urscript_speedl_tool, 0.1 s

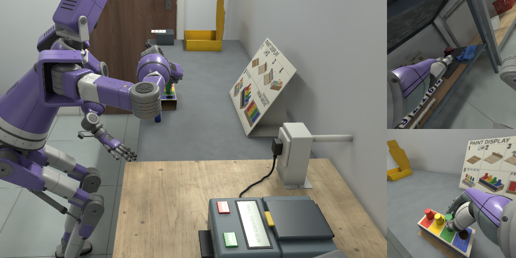R -85 605 1561, -22 80 56, 94 3 33, 14, tips 15 31 125, 24 60 126, 6 59 125, -10 43 56. L -334 1012 1538, 19 98 -10, -87 22 44, 29, tips 56 -104 74, 27 -143 97, 4 -153 102, -18 -145 98. Base. Camera 1566, 1 47 88, 100 -3 0

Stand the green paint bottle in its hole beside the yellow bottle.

speedl(in_tool([-0.038, -0.006, 0.063, 0.00, 0.00, 0.00]), a=5) # right
rq_move(255) # right
set_thumb([0.000, 0.000, 0.000]) # right
set_index([0.000, 0.000, 0.000]) # right
set_middle([0.000, 0.000, 0.000]) # right
set_ring([0.000, 0.000, 0.000]) # right
speedl(in_tool([0.000, 0.000, 0.000, 0.00, 0.00, 0.00]), a=5) # left
rq_move(177) # left
set_thumb([0.000, 0.000, 0.000]) # left
set_index([0.000, 0.000, 0.000]) # left
set_middle([0.000, 0.000, 0.000]) # left
set_ring([0.000, 0.000, 0.000]) # left
set_base([0.000, 0.000, 0.00])
